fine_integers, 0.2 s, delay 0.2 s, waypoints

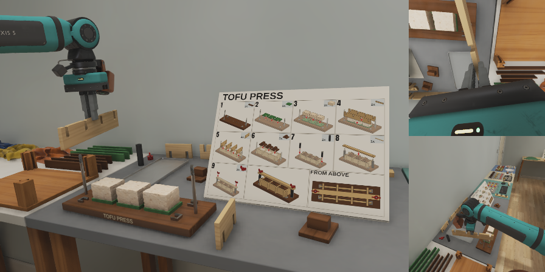R 583 33 1076, 0 1 -100, -48 88 1, 9. Base. Camera 126 -773 1185, 75 63 -22, 63 -77 -7
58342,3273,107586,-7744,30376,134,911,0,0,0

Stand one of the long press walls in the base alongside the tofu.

58211,-1446,110434,-12036,28879,193,0,0,-9,1
